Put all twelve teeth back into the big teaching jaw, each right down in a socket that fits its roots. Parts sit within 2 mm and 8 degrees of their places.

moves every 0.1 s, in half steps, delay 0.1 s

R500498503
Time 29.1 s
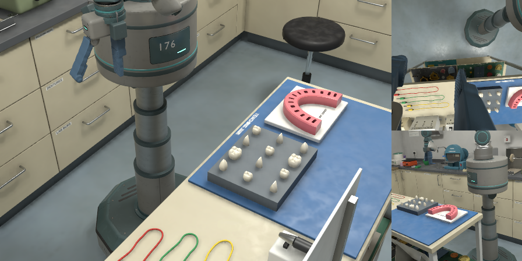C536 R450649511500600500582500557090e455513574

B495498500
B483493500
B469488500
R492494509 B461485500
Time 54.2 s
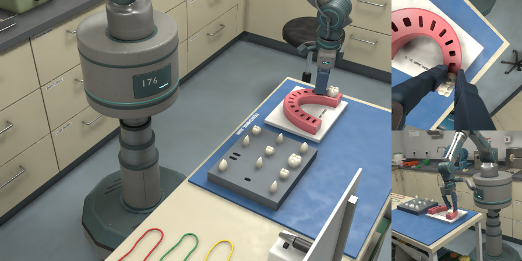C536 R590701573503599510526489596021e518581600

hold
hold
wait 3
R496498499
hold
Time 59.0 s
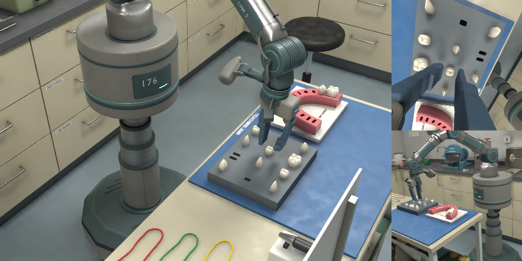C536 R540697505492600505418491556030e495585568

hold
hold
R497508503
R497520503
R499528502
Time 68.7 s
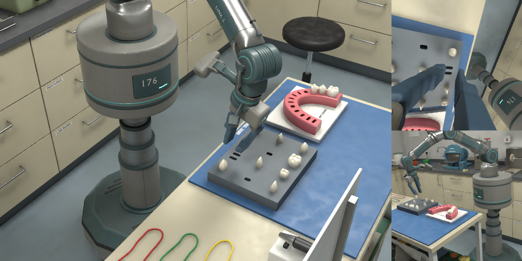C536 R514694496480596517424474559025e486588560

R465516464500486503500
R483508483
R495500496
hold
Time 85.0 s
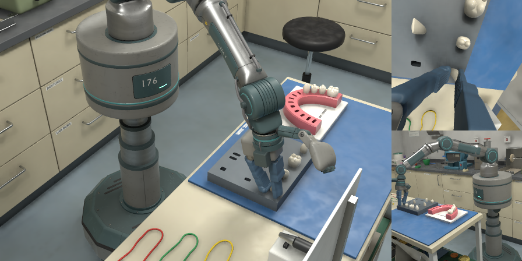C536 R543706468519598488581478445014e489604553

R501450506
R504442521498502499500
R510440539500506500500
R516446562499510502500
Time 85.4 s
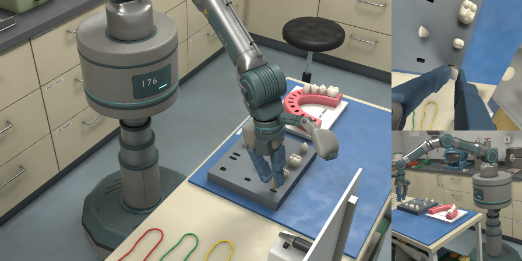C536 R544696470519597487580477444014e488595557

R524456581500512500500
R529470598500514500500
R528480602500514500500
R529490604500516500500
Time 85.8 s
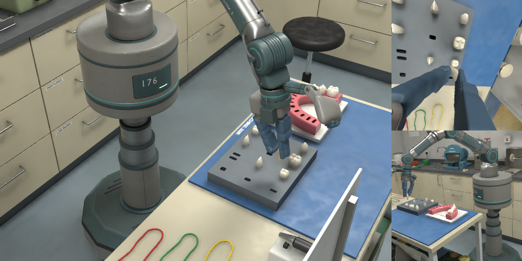C536 R549688488518597484574476437014e490579570

R531492605502516501500
R531494605502516501500
R529494604500514500500
R528494605501514498500
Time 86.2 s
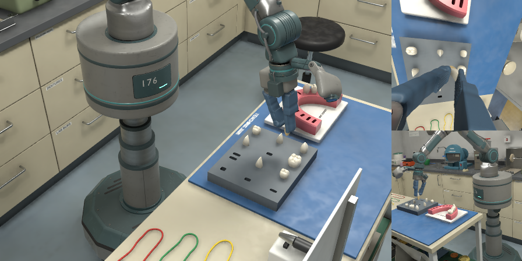C536 R556686510516597482566476429014e493569583

R528494605501516498500
R529494604500516500500
R529496604500516500500
R528496605502516501500
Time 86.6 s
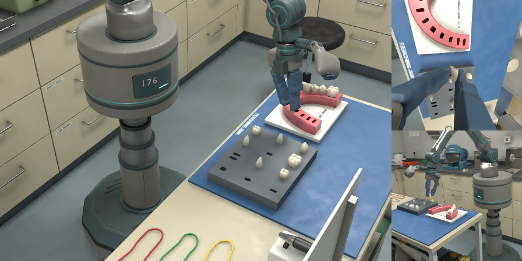C536 R563686532515597479557474422014e496563595

R527496604500516500500
R528498602500516500500
R527500600501514498500
R523502586501512498500
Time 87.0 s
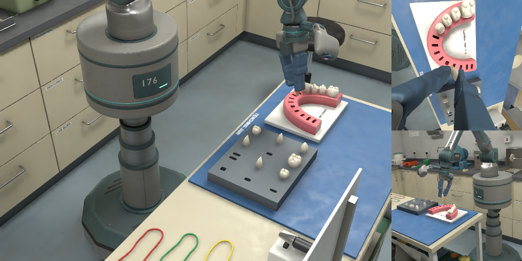C536 R570686554512596477547474416014e499560606

R515504567500510500500
R508502538502506501500
R501500514
R497498503
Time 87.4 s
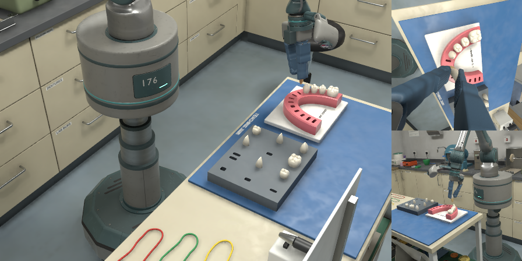C536 R573687566511597476542474413014e501560611

hold
hold
hold
hold
hold
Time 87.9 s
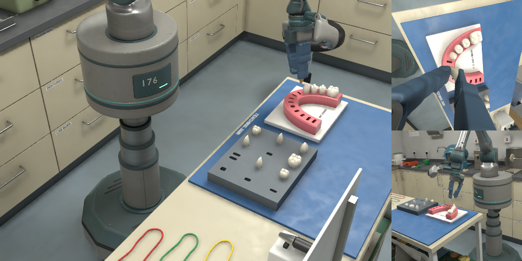C536 R573687566511597477542474413014e501560611

R496496499
R495498496
hold
hold
hold
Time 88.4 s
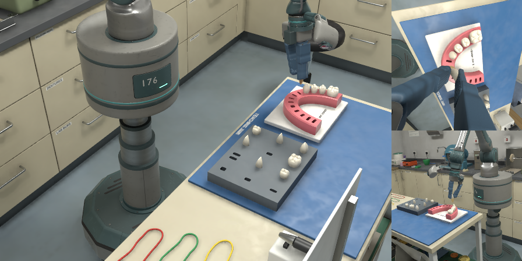C536 R573687566511597477542474413014e501560610

R497510503498500499500
R497526503
R497536503
R497536500
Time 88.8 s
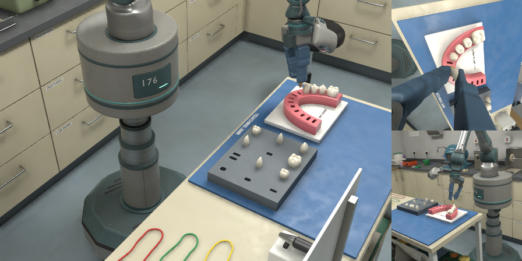C536 R573692566511597476542474413014e504563610

R496536502
R497532500
R497528500
R497522500
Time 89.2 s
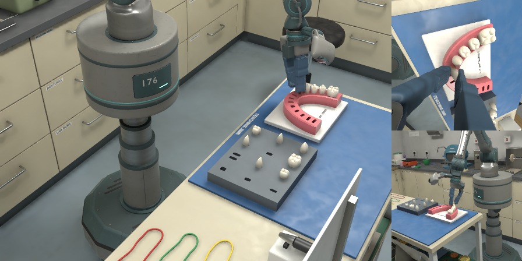C536 R573700566511597476542474413014e507566608

R497514500
R497508500
hold
hold
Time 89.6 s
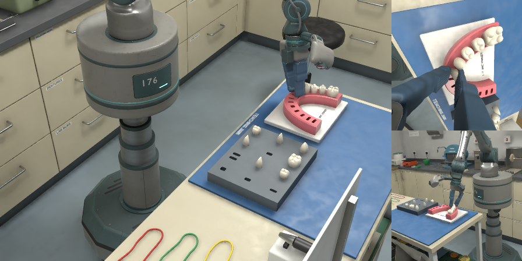C536 R573702566511596476542474413014e508567607

R497500500500500500510
R497500500500500500505
hold
hold
R497496500
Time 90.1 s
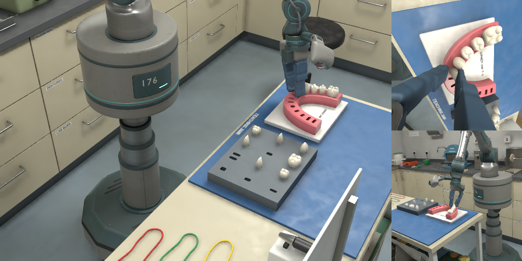C536 R573702566511597476542474413018e508567607

R498484499
R498466499
R497452500
R489452494500498500500
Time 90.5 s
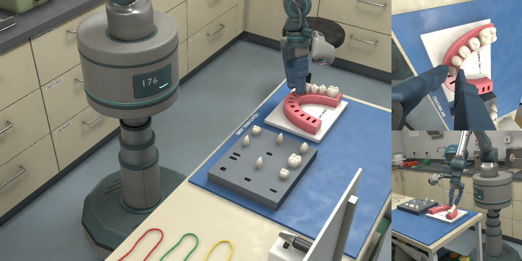C536 R573696566511596476542474413019e506564608

R481460479501494498500
R466474459501488498500
R453486441502484501500
R441494427502480501500
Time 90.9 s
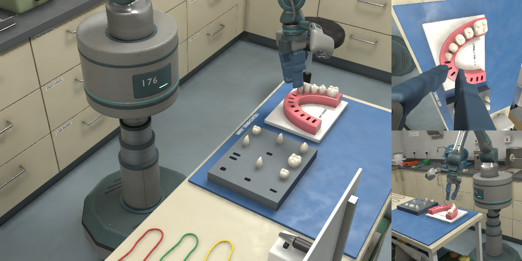C536 R567691558513597478549474416019e499561605

R436498417500478500500
R431500413500478500500
R430498415502476501500
R430502415502476501500
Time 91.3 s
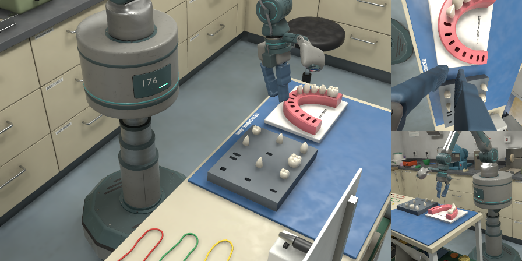C536 R553691540516597482562476426019e491560595

R433504415499476502500
R433510415499476502500
R431516413499476502500
R438520421500480500500
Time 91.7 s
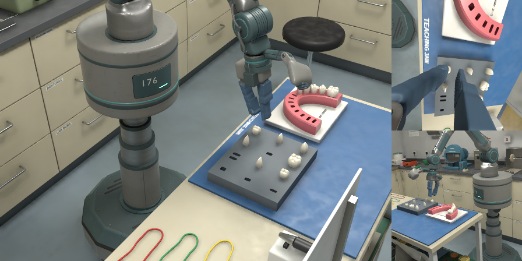C536 R539693521518597485575477438019e485563584

R448522437500484500500
R466516459499488502500
R482508481499494502500
hold
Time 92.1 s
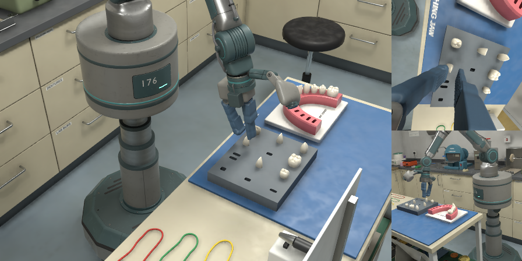C536 R531698511519597488580478445019e482567577

hold
hold
hold
hold
R500498503
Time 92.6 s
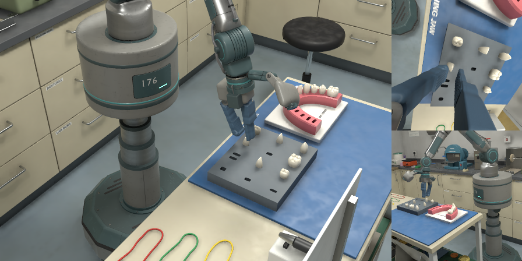C536 R531698511519597487580477445019e482567577

hold
R500498503
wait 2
R496508502500498500500
R496520502
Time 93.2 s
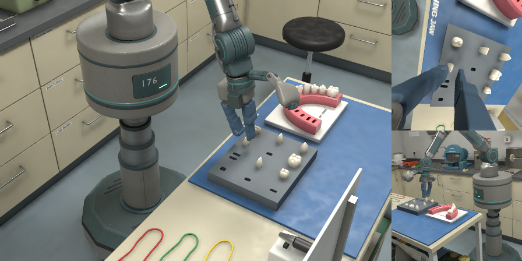C536 R531698511519597487580477445019e482568576

R496528502500498500500
R497530500
R497526503
R499516502
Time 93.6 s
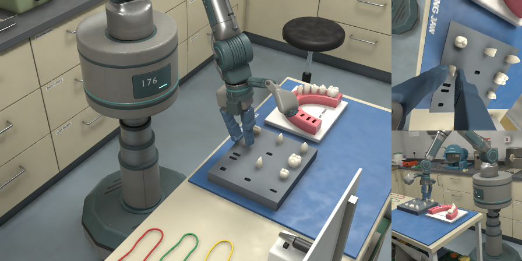C536 R531704511518597488581478446019e483571573

R497508503
hold
R497500503
R499500502500500500490
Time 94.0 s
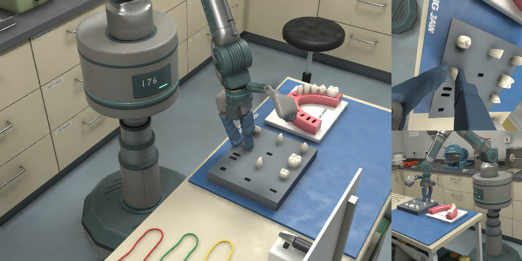C536 R530706511519597487581478446019e484572573

hold
hold
hold
hold
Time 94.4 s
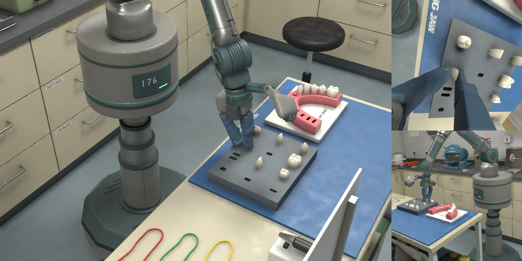C536 R530706511519597487581478446014e484572573

R499500502500500500494
hold
hold
R499492502
R499482502
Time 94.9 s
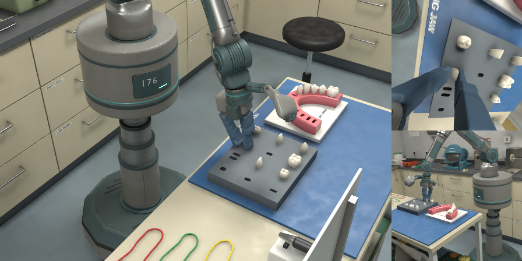C536 R530706511519597487581478446014e484572573

R497464503
R501450506
R510442516500502500500
R522440530500504500500
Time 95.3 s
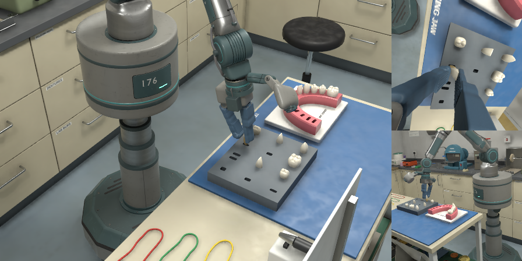C536 R531697512519597487581477445014e482566578

R537446550498504499500
R548456567498506499500
R555470578500508500500
R560478582500508500500
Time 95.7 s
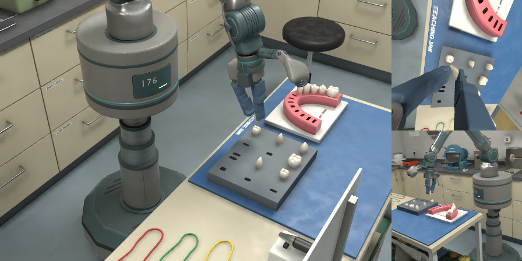C536 R541688525518597485578476442014e484560588

R561488583501508498500
R561490583500508497500
R561494583500508497500
R561494583500508497500
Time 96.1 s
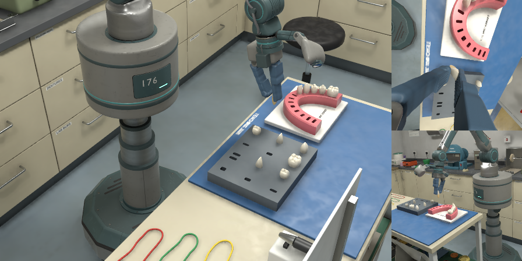C536 R555686543518597483574475437014e489558598

R558498583501508498500
R558500581500508500500
R550500569498508499500
R537500553
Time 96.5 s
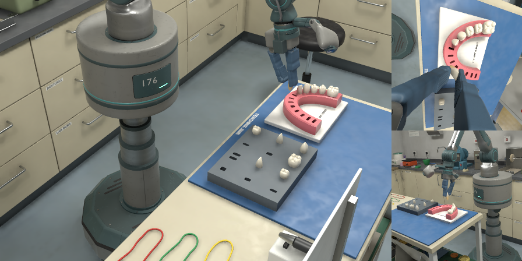C536 R567686559518597481569474433014e496558606

R519500531501502498500
R506500512
hold
hold
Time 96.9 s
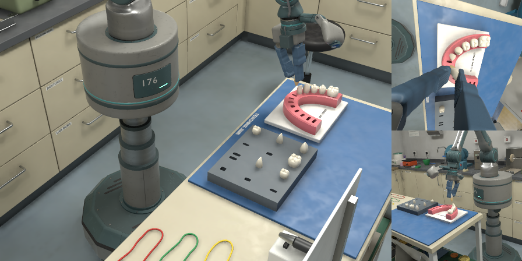C536 R570687563518597482569474432014e497558608

hold
hold
hold
R496496499
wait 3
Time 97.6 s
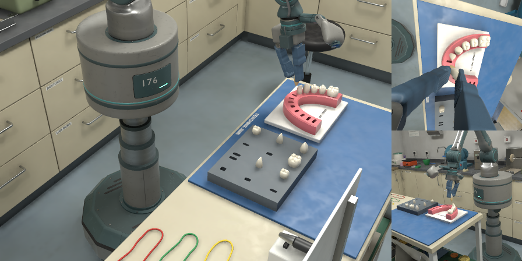C536 R570687563518597482569474432014e497558608

R496512499498500499500
R494526498
R496536499
R497536500
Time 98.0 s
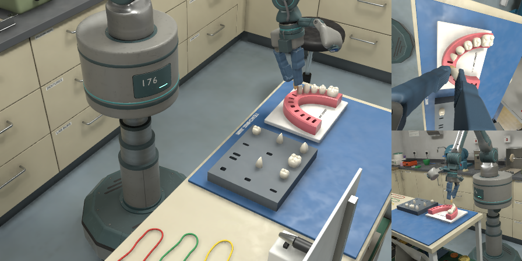C536 R570692563518596481569474432014e499560606

R496536502
R496532502
R497526500
R497522500
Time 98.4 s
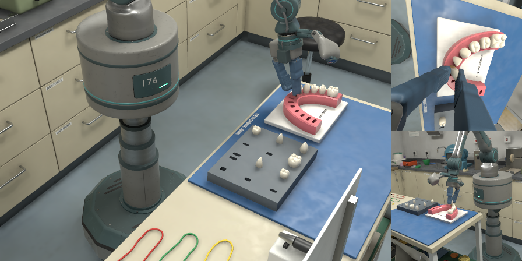C536 R570699563518597481569474432014e503564605

R497516500
R497510500
hold
hold
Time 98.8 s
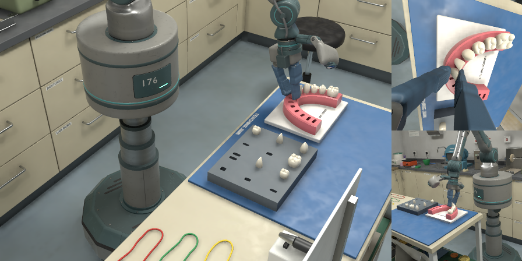C536 R570702563519596481569474432014e504565604

R497498500498500499510
R497498500498500499505
hold
hold
R497494500
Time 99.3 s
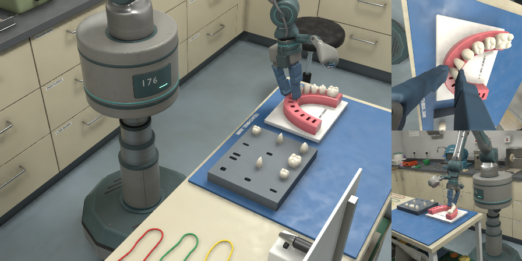C536 R570702563519596481568473432018e504565604

R497482500
R498468499
R497454500
R496452492
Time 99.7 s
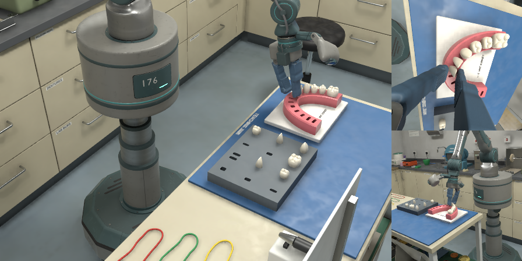C536 R570698563519596481568473432019e501562605

R490460477502498501500
R482474455502496501500
R475486436502492501500
R471494422502490501500
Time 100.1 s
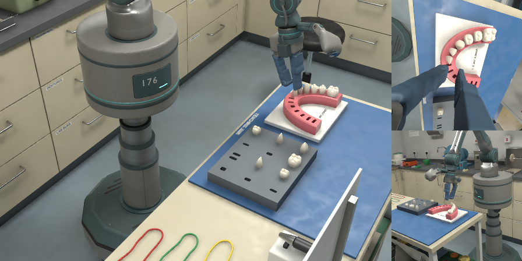C536 R568690556519597482570474434019e497561602

R468498412502490501500
R467502407500490500500
R465506407502490501500
R465510407502490501500
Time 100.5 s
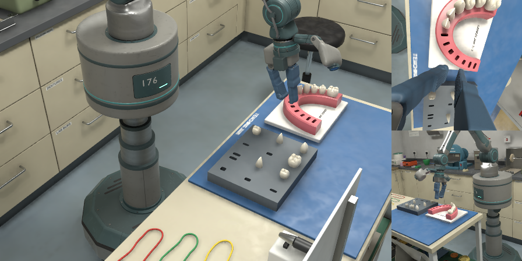C536 R561691537519597485575476439019e495565591

R465516407500490500500
R468520415499492502500
R473522432499494502500
R482516455500496500500
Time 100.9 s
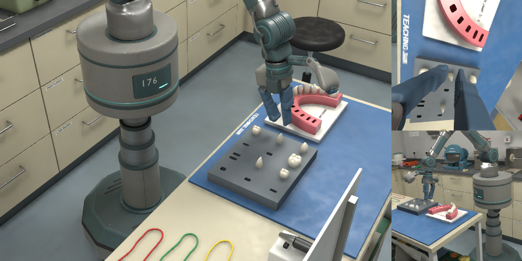C536 R555695518518597487580478444019e493572580

R489508478500498500500
hold
hold
hold
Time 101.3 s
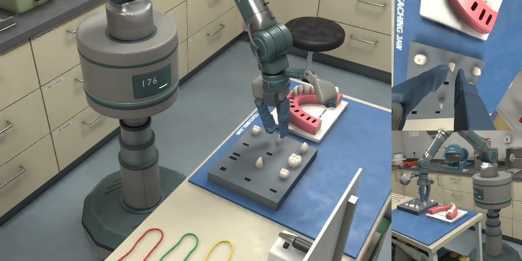C536 R553697513519598488581478445019e493573578

R500498500
hold
R500508500
R500520500
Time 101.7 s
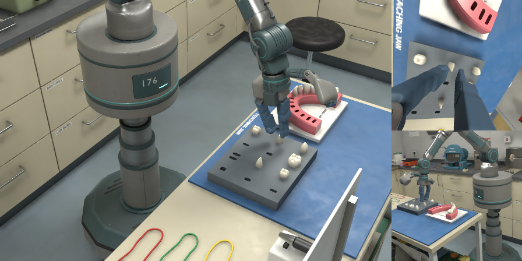C536 R553698513519597488581478445019e493574577

R500530500
R499530502
R497524503
R497518503
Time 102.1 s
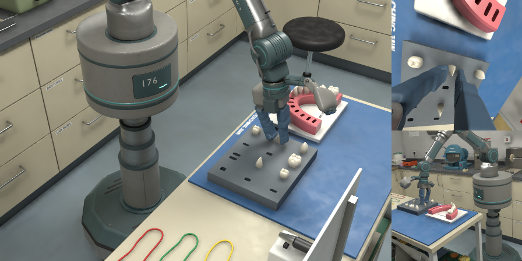C536 R553704513518598488581478445019e495577575

R497508500
R497502500
hold
R497498503500500500490
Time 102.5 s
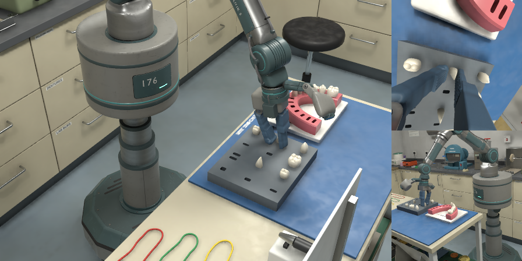C536 R553706513519597488581478445019e495578575

hold
hold
hold
hold
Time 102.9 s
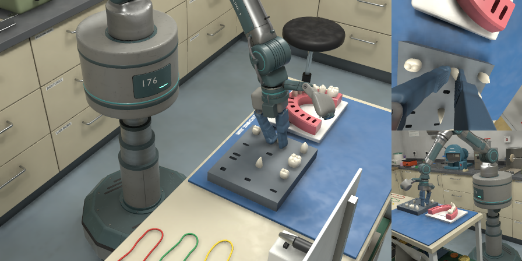C536 R553706513518597488581478445014e495578575

R499498502500500500494
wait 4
R500500503
hold
hold
R499492502
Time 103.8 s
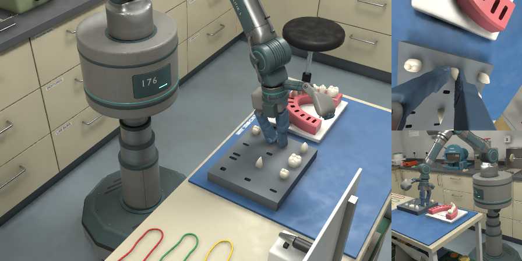C536 R553706513518598487581478445014e496578575

R499482502
R499464502
R499450504498500499500
R503442515498498499500
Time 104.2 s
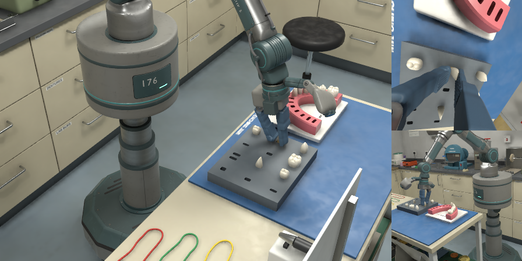C536 R553701513518597487581478445014e494575577

R508440532500496500500
R516446554500494500500
R522454572500492500500
R524466581498490499500
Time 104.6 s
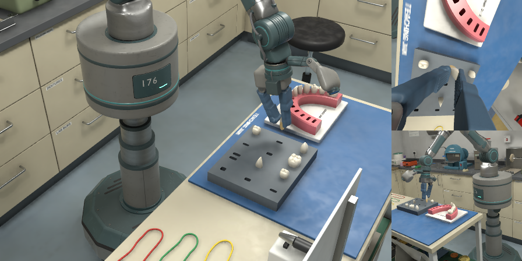C536 R556690522519597487582477448014e492566586

R526478585500490497500
R526488588501490498500
R528492590501490498500
R527496591501490498500
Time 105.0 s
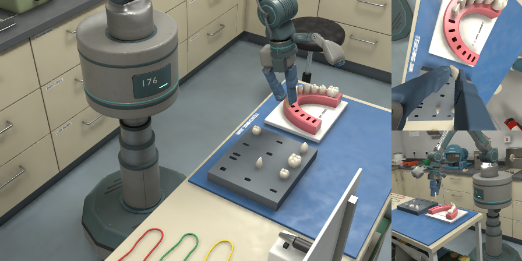C536 R562686540521597488586475455014e493561596

R525498587500490497500
R520500573501492498500
R514500555501494498500
R508500532501496498500
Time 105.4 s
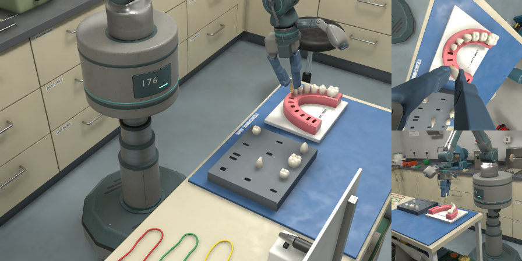C536 R567686557523597489588474460014e494558603

R501498514
hold
hold
hold
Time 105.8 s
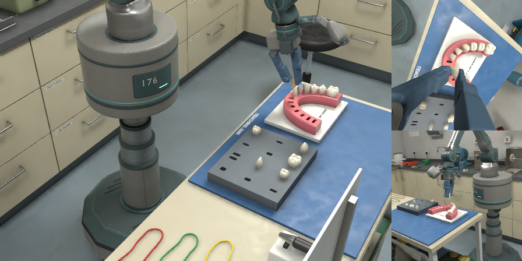C536 R568687560524597489588474461014e494558604

hold
hold
R496496499
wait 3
R497512500500498500500
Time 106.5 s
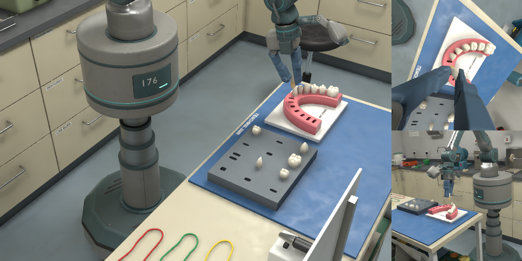C536 R568686559524597489588474461014e494558604

R497528497
R497538497
R496538499
R497536500
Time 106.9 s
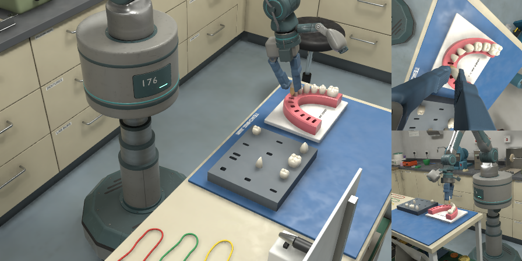C536 R568694559524597490589474462014e498562601

R497532500
R497528500
R497522500
R497514500
